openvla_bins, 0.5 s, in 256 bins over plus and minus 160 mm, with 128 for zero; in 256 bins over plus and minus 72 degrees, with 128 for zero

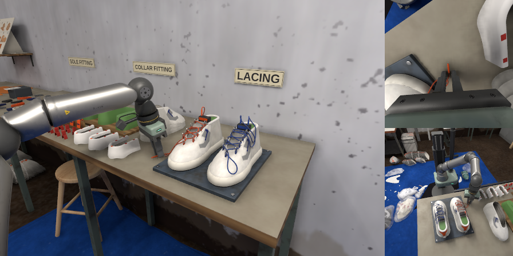R -114 83 784, 17 87 46, -58 -29 76, 13. Base. Camera 374, 0 -93 -36

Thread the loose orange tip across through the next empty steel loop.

128 128 128 128 128 128 0 128 128 128
